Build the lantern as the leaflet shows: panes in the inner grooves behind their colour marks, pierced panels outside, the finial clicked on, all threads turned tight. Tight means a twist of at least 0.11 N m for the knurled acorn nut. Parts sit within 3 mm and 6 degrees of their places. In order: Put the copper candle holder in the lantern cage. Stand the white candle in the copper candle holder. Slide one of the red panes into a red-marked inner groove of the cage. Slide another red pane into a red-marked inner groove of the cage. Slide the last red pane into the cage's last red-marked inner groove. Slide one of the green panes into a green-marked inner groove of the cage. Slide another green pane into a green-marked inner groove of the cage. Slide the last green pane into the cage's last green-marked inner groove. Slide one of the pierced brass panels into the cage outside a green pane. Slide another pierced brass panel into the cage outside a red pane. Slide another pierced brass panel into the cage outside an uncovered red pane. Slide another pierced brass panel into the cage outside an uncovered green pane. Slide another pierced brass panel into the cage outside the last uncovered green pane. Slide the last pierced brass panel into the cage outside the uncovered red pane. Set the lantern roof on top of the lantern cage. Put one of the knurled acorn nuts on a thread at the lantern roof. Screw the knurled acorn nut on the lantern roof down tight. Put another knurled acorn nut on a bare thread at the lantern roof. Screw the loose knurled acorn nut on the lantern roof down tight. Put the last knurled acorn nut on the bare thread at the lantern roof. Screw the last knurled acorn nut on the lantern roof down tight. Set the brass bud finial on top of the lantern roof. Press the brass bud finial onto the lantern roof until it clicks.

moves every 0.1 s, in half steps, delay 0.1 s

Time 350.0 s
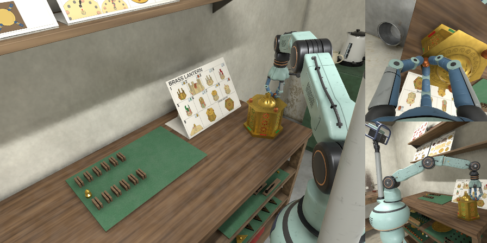C535 R603655525500600500410500457011t500486645i512507646m488507645e592575440

R502498499502614499500
R500496500500614500500
R502496499500616500500
R502498499500616500500
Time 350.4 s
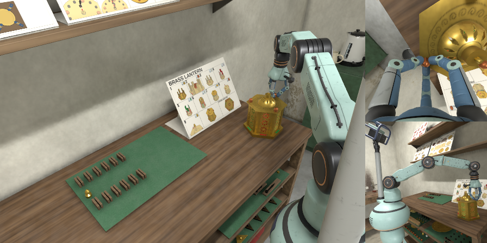C535 R603655525500600500405500531011t500486645i512507646m488507646e592575440

R502498499500616500500
R502496499500614500500
R502496499502616499500
R500498500502614499500
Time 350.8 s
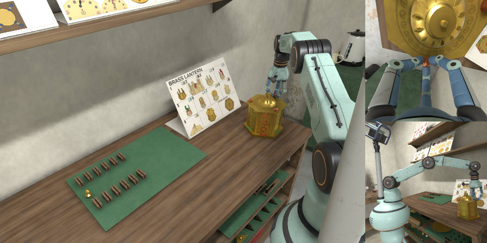C535 R603655525500600500473500596011t500486645i512507646m488507646e592575440

R499496498502614499500
R501496497501616502500
R502498499501614502500
R500496500500614500500
